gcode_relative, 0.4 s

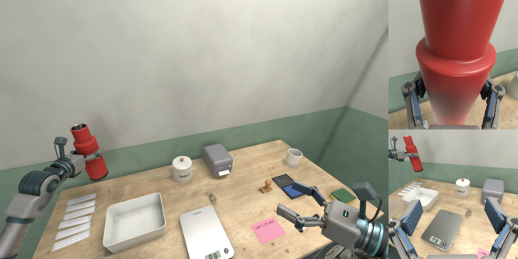R 232 -378 1273, 95 26 -14, 26 -97 -5, 96. L 776 82 1213, 83 -51 -22, -53 -85 0, 71. Base. Camera 116 -46 1629, 75 -41 -52, -48 -88 0

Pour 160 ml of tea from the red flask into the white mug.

T2 G91 G1 X-1.4 Y1.7 Z1.5 A0.0 B0.0 C0.0 S61.5
